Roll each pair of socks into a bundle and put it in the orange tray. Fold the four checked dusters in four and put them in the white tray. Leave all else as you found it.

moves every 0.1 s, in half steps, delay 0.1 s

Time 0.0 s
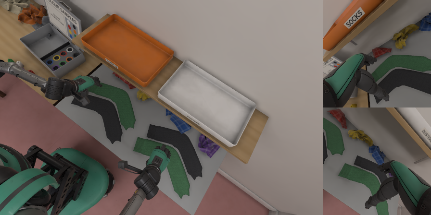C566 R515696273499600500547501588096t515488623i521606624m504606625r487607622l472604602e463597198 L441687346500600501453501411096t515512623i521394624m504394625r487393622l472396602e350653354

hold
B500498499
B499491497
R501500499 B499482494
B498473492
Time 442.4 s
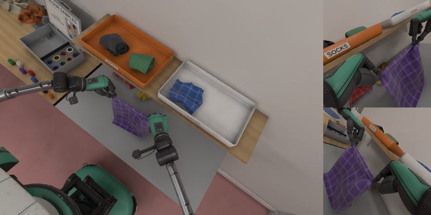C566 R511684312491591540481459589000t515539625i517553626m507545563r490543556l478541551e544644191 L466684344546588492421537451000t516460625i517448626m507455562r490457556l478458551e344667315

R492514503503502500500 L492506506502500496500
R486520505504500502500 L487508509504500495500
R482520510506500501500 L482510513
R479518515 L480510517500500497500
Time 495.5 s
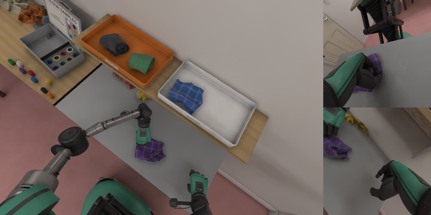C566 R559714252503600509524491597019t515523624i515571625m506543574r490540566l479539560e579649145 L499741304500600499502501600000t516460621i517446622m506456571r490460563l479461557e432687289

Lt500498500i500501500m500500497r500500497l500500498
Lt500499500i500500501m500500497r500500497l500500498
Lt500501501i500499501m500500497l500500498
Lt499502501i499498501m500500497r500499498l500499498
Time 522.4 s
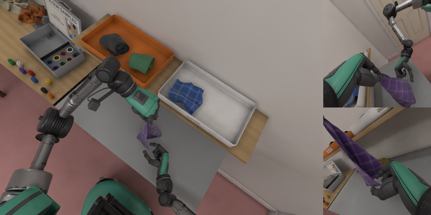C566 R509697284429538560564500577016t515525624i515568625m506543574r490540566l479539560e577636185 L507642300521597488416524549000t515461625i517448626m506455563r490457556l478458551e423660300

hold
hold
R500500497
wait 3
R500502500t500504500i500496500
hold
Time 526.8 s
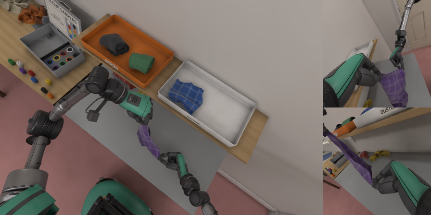C566 R524692274419553525535509593000t515540625i517550625m506545563r490543556l478542551e579632166 L503648300521597485405524518000t516461625i517448626m506455563r490457556l478458551e412664299

R527482486494478485500 L493516497495482503500
R527482486495478486500 L493514497494482502500
R524484486497478485500 L493516497494482502500
R524480486500482483500 L495518496494480502500
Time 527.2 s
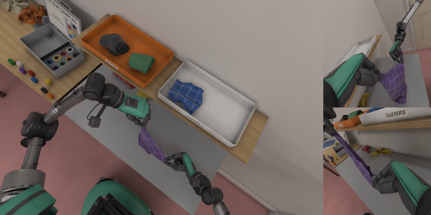C566 R530689270423563510521510597000t515540625i517550625m506545563r490543556l478542551e580636162 L502651300521596483403522504000t516461625i517448626m506455563r490457556l478458551e407666298

R524478486502484482500 L495520493492480503500
R523476484502486479500 L495520493492480503500
R523474484506488477500 L495520493495480503500
R523474484507490475500 L497522495495478503500
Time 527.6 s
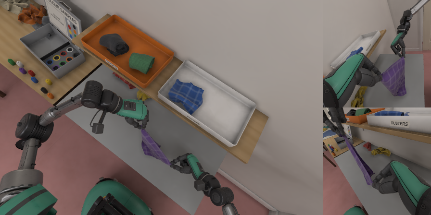C566 R535685267431572503511507599000t515541625i517550625m506545563r490543556l478542551e580634159 L501655299522596482403520490000t516461625i517448626m506455563r490457556l478458551e402667297

R523476484506492477500 L497524492492478503500
R523476484506494477500 L499524491492480503500
R521472485507498478500 L499524491494480502500
R519472485507504478500 L500524490494478502500
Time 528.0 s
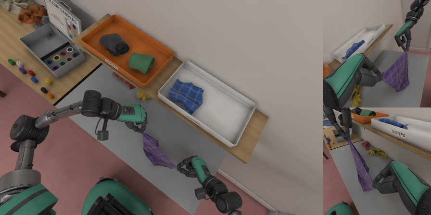C566 R541680263447585503506500600000t515541625i517550625m506545563r490543556l478542551e579632155 L501661297523595480406517472000t516461625i517448626m506455563r490457556l478458551e398669295

R519472485507510478500 L502526489493478505500
R519470485507512478500 L502528489493478505500
R520470486507512478500 L502526489492478503500
R516476489506512481500e495504479 L500522490494480502500
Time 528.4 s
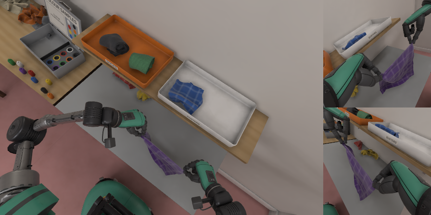C566 R545674261460591510512494599000t515541625i517550625m506545563r490543556l478542551e577630148 L501667295524595480410513458000t516461625i517448626m506455563r490457556l478458551e395670294

R511482492504510485500e499508484 L500518493497486502500
R507490495 L502510496498492501500
R503494498500500497500
hold
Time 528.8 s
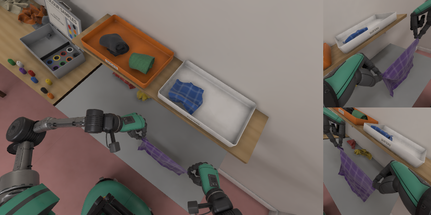C566 R548671259471594515518490598000t515541625i517551625m506545563r490543556l478542551e577631145 L501670293525594479416511447000t516461625i517448626m506455563r490457556l478458551e395671294

hold
hold
hold
hold
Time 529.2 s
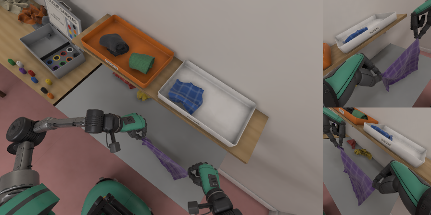C566 R548671259471595515517490598000t515541625i517551625m506545563r490543556l478542551e577631145 L502670293525594479416511447000t516461625i517448626m506455563r490457556l478458551e395671294

hold
L497500500
hold
hold
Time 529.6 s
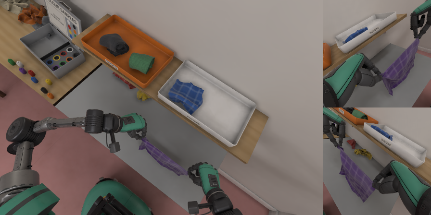C566 R548671259471595515517490598000t515541625i517551625m506545563r490543556l478542551e577631145 L501671293525594479416511447000t516461625i517448626m506455563r490457556l478458551e394671293

hold
hold
hold
hold
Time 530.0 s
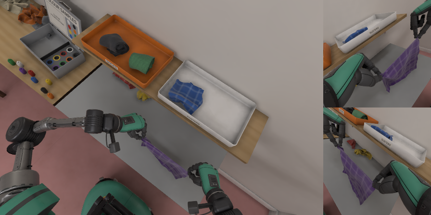C566 R548671259471595515517490598000t515541625i517551625m506545563r490543556l478542551e577631145 L501671293525594479416511447000t516461625i517448626m506455563r490457556l478458551e394671293

hold
hold
hold
hold
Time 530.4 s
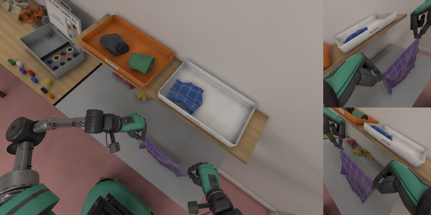C566 R548671259471595515517490598000t515541625i517551625m506545563r490543556l478542551e577631145 L501671293525594479416511447000t516461625i517448626m506455563r490457556l478458551e394671293

hold
hold
hold
hold
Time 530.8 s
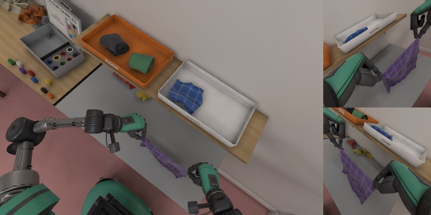C566 R548671259471595515517490598000t515541625i517551625m506545563r490543556l478542551e577631145 L501671293525594479416511447000t516461625i517448626m506455563r490457556l478458551e394671293

hold
hold
hold
hold
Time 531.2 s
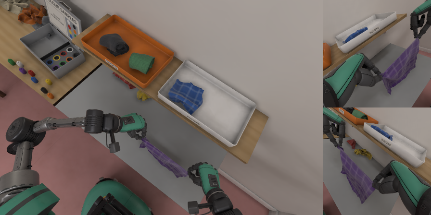C566 R548671259471595515517490598000t515541625i517551625m506545563r490543556l478542551e577631145 L501671293525594479416511447000t516461625i517448626m506455563r490457556l478458551e394671293

hold
R499510498 L499510498
R498522497502500499500 L498524497500502500500
R497534495 L495536496500504500500
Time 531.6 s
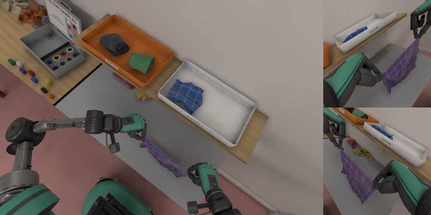C566 R548672259471595515517490598000t515541625i517551625m506545563r490543556l478542551e577631145 L501672293525594479416511448000t516461625i517448626m506455563r490457556l478458551e394671293

R497542495503500500500 L495542496502504499500
R500542500504500499500 L498542501502504499500
R507536507504500499500 L503538508503502498500
R513530515506500498500 L510532518504502495500e488506494
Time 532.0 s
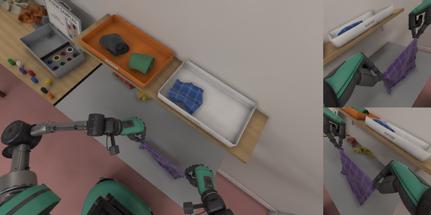C566 R548681259472594517517487598000t515541625i517550625m506545563r490543556l478542551e577634144 L501681293525594479414512450000t516461625i517448626m506455563r490457556l478458551e390673291

R519528523510500498500 L516528526506500491500e494506495
R523526530512500499500 L519526531505500489500
R523524530512500499500 L522524531505500489500
R523524530512502496500 L522526531508500490500
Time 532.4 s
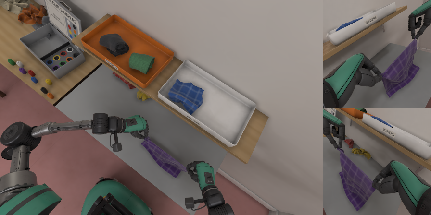C566 R552687264472593524517481597000t515540625i517550625m506545563r490543556l478542551e578636146 L505687298531593482415519451000t516461625i517448626m506455563r490457556l478458551e389675290

R523526530512502496500 L520526532508498490500
R522526528513500498500 L519528531505498489500
R522526528513500498500 L521528530505500489500
R522530528510500498500 L521530530506500491500
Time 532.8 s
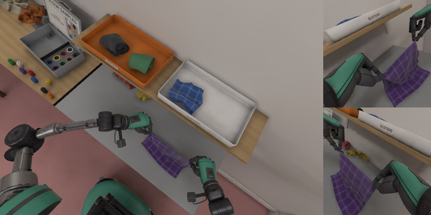C566 R557693271474591532517472594000t515540625i517550625m506545563r490543556l478542551e579637150 L510693305538591486417527452000t516461625i517448626m506455563r490457556l478458551e390679288

R521532527509500499500 L518532529506500491500
R520532525509500499500 L516534526504500492500
R519534523509500499500 L516536523505498494500
R518536522508500497500 L516536523505498494500
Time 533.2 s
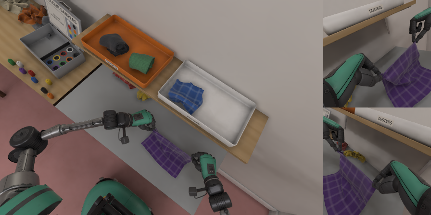C566 R560699276475590537516466593000t515540625i517550625m506545563r490543556l478542551e580640156 L513699310543590489418533453000t516461625i517448626m506455563r490457556l478458551e392683287

R518536522506500498500 L516536523504500495500
R518536522507500500500 L514536524504500495500
R518536522 L515536521504500495500
R514530517504500499500 L511532516502500496500
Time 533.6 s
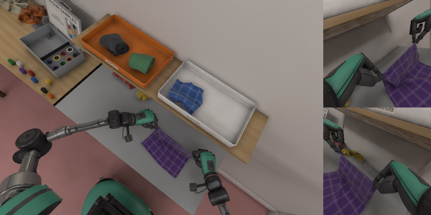C566 R564708282476588542516461591000t515540625i517550625m506545563r490543556l478542551e581645161 L518708316547588492420538454000t516461625i517448626m506455563r490457556l478458551e395687286

R512520514 L509524513502500496500
R506512505 L503512508
R504502502502502499500
hold
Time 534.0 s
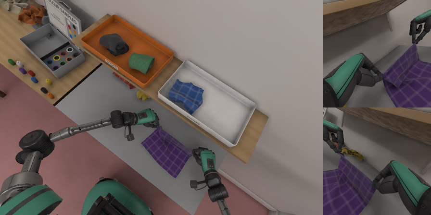C566 R566712284476587543516460590000t515540625i517550625m506545563r490543556l478542551e581648164 L519712318548587493420540455000t516462625i517448626m506455563r490457556l478458551e397689285

hold
hold
hold
R487504492503502500500 L499502498499502498500
R484508480504506499500 L498506494500508497500
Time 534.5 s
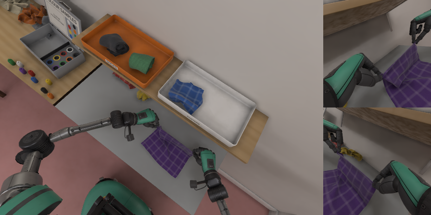C566 R567712284476587543517460590000t515540625i517550625m506545563r490543556l478542551e581650163 L519712318548587493420540455000t516462625i517448626m506455563r490457556l478458551e397689285

R486512469504510499500 L498510490502512496500
R482512467506512498500 L495510489503512493500
R479516466506512498500 L491516487503510493500
R477518467506508498500 L489518484502508496500
